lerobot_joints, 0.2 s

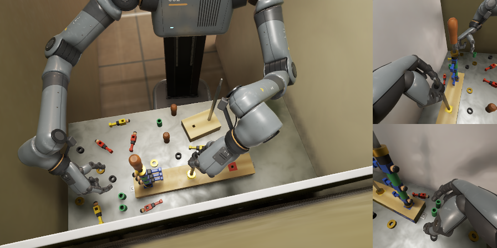R joints 22 57 -11 84 91 -69 5, 598 -346 163, -22 52 -82, 97 22 -12, 36, tips 16 11 123, 27 82 125, 6 44 75, -13 41 66. L joints 55 22 -27 93 63 -87 20, 599 -38 317, -28 -21 -94, -73 68 6, 9, tips 17 -28 123, 25 -62 125, 6 -45 63, -14 -43 56. Torso joints 615. Camera 770 -117 949, -40 8 -91, 10 99 4
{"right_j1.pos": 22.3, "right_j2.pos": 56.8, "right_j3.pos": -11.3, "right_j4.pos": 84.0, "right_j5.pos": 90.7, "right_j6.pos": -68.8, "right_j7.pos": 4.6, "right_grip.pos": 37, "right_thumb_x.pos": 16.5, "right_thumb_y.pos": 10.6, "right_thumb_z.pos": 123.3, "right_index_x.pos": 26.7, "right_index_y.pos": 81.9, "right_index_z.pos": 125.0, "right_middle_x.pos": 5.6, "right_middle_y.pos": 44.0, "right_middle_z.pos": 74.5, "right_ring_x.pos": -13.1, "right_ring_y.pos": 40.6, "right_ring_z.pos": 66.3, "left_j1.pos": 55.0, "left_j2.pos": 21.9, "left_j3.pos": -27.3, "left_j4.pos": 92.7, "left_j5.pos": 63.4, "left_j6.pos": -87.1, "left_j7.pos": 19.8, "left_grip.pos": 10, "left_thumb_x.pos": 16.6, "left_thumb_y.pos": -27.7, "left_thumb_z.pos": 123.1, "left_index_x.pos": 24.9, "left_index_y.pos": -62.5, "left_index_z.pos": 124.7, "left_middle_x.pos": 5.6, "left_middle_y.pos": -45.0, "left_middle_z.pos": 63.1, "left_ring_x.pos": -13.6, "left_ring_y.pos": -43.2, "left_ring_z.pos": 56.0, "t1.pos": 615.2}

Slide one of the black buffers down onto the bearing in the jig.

{"right_j1.pos": 22.3, "right_j2.pos": 56.8, "right_j3.pos": -11.3, "right_j4.pos": 84.0, "right_j5.pos": 90.7, "right_j6.pos": -68.8, "right_j7.pos": 4.5, "right_grip.pos": 37, "right_thumb_x.pos": 16.6, "right_thumb_y.pos": 10.6, "right_thumb_z.pos": 123.4, "right_index_x.pos": 26.5, "right_index_y.pos": 81.8, "right_index_z.pos": 125.0, "right_middle_x.pos": 5.6, "right_middle_y.pos": 43.9, "right_middle_z.pos": 74.5, "right_ring_x.pos": -13.3, "right_ring_y.pos": 40.7, "right_ring_z.pos": 66.3, "left_j1.pos": 54.3, "left_j2.pos": 20.3, "left_j3.pos": -23.9, "left_j4.pos": 87.6, "left_j5.pos": 69.3, "left_j6.pos": -87.4, "left_j7.pos": 18.9, "left_grip.pos": 0, "left_thumb_x.pos": 19.8, "left_thumb_y.pos": -42.5, "left_thumb_z.pos": 119.1, "left_index_x.pos": 24.0, "left_index_y.pos": -48.2, "left_index_z.pos": 119.7, "left_middle_x.pos": 5.6, "left_middle_y.pos": -44.5, "left_middle_z.pos": 63.8, "left_ring_x.pos": -13.5, "left_ring_y.pos": -43.2, "left_ring_z.pos": 56.0, "t1.pos": 615.2}
